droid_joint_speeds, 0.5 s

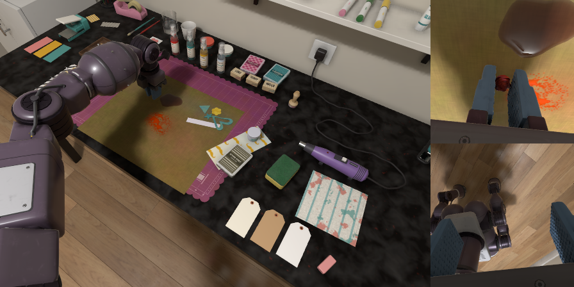R joints 58 120 7 130 -55 91 -127, 530 -306 304, 0 0 -100, 0 -100 0, 94. L joints -12 84 42 53 95 -85 -3, 413 875 58, -3 -3 -100, 67 -75 1, 17. Torso joints 63. Camera 486 187 726, 12 54 -83, 98 -20 1

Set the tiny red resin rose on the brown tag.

[0.02, -0.01, -0.01, 0.00, 0.00, 0.01, 0.01, 0.00, 0.27, 0.21, -0.35, 0.26, 0.26, -0.18, 0.41, 0.87, -0.001]
